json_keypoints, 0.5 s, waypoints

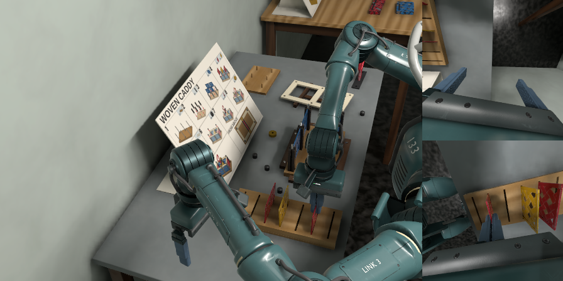R 297 95 78, 0 -1 -100, 98 20 0, 2. L 418 399 215, 0 0 -100, 0 100 0, 110. Base. Camera 31 855 954, 46 -62 -63, -83 -55 -8
{"right": {"points": [296.4, 96.5, 197.7, 286.2, 92.7, 77.6, 307.6, 97.2, 77.7]}, "left": {"points": [417.6, 398.6, 334.9, 417.6, 463.6, 214.9, 417.6, 333.6, 215.0]}, "base": [0.0, 0.0, 0.000]}

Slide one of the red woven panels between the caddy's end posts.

{"right": {"points": [299.6, 84.2, 279.9, 290.2, 81.3, 159.9, 309.9, 84.4, 159.9]}, "left": {"points": [417.5, 398.5, 335.0, 417.5, 463.4, 214.9, 417.5, 333.4, 215.0]}}
